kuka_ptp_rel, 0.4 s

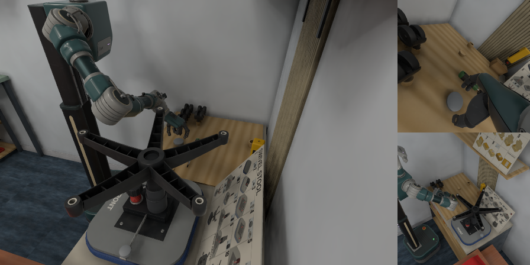R joints 49 36 -100 108 7 -74 101, 430 -52 781, 0 0 -100, 100 -10 0, 67, tips 15 6 124, 24 88 125, 7 87 125, -10 40 67, -22 39 59. Torso joints 784. Base. Camera 592 -955 1429, -5 82 -57, 100 7 2

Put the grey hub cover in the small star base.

PTP_REL {A1 -1.87, A2 -1.58, A3 -0.07, A4 -4.98, A5 -1.93, A6 2.95, A7 0.41}
